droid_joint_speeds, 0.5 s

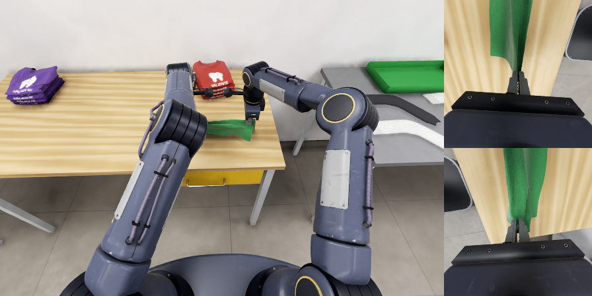R joints 1 61 24 56 -45 70 -60, 650 -131 949, 10 0 -100, 99 -4 10, 4. L joints -33 74 -60 51 -141 -70 81, 659 105 950, 10 0 -100, -99 4 -10, 2. Torso joints 550. Base. Head -2 52. Camera 50 -3 1556, 61 -2 -79, -4 -100 0

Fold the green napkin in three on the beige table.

[-0.04, -0.18, 0.02, 0.16, 0.03, 0.03, 0.04, 0.94, -0.15, -0.19, -0.06, 0.24, -0.05, 0.02, -0.03, 0.98, 0.001, 0.000, 0.000, 0.000, 0.00, 0.00]
